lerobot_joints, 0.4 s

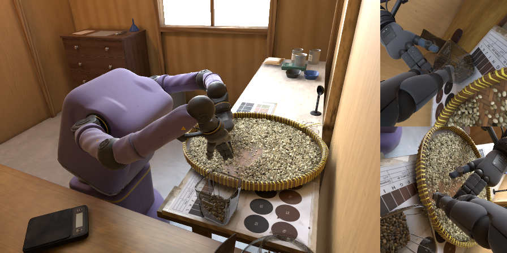R joints 129 37 -69 59 99 -96 -80, 735 -301 155, 42 -24 -87, -11 94 -31, 23, tips 62 75 74, 26 113 100, 7 113 100. L joints 130 -3 -85 62 87 -52 -8, 703 -145 117, 37 -5 -93, -29 94 -16, 23, tips 63 -75 73, 26 -113 100, 7 -113 100. Torso joints 41. Camera 932 -944 649, -37 80 -48, 92 40 -5
{"right_j1.pos": 128.7, "right_j2.pos": 36.6, "right_j3.pos": -69.4, "right_j4.pos": 59.4, "right_j5.pos": 98.6, "right_j6.pos": -95.5, "right_j7.pos": -80.2, "right_grip.pos": 28, "right_thumb_x.pos": 62.2, "right_thumb_y.pos": 74.7, "right_thumb_z.pos": 73.9, "right_index_x.pos": 26.3, "right_index_y.pos": 113.3, "right_index_z.pos": 99.6, "right_middle_x.pos": 7.2, "right_middle_y.pos": 113.3, "right_middle_z.pos": 99.6, "left_j1.pos": 129.9, "left_j2.pos": -2.8, "left_j3.pos": -85.1, "left_j4.pos": 62.5, "left_j5.pos": 86.9, "left_j6.pos": -52.1, "left_j7.pos": -7.7, "left_grip.pos": 28, "left_thumb_x.pos": 62.6, "left_thumb_y.pos": -74.8, "left_thumb_z.pos": 73.3, "left_index_x.pos": 26.3, "left_index_y.pos": -113.2, "left_index_z.pos": 99.9, "left_middle_x.pos": 7.2, "left_middle_y.pos": -113.2, "left_middle_z.pos": 99.9, "t1.pos": 41.3}

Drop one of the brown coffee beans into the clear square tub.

{"right_j1.pos": 128.8, "right_j2.pos": 37.4, "right_j3.pos": -69.4, "right_j4.pos": 59.9, "right_j5.pos": 98.0, "right_j6.pos": -95.8, "right_j7.pos": -80.7, "right_grip.pos": 32, "right_thumb_x.pos": 62.2, "right_thumb_y.pos": 74.7, "right_thumb_z.pos": 74.1, "right_index_x.pos": 26.3, "right_index_y.pos": 119.1, "right_index_z.pos": 94.9, "right_middle_x.pos": 7.2, "right_middle_y.pos": 113.4, "right_middle_z.pos": 99.9, "left_j1.pos": 129.9, "left_j2.pos": -4.0, "left_j3.pos": -85.4, "left_j4.pos": 62.1, "left_j5.pos": 85.6, "left_j6.pos": -50.9, "left_j7.pos": -6.5, "left_grip.pos": 32, "left_thumb_x.pos": 62.8, "left_thumb_y.pos": -74.6, "left_thumb_z.pos": 73.3, "left_index_x.pos": 26.3, "left_index_y.pos": -120.0, "left_index_z.pos": 94.9, "left_middle_x.pos": 7.2, "left_middle_y.pos": -113.7, "left_middle_z.pos": 99.6, "t1.pos": 41.3}
